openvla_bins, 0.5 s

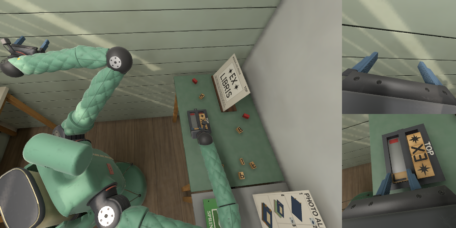R 180 107 1135, -10 -22 97, 99 -8 8, 41. L -726 -392 851, 3 -85 52, 99 10 11, 110. Base. Camera 1947, 4 -46 -89

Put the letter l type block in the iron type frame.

128 128 128 128 128 128 139 128 128 128 128 128 128 255 128 128 128
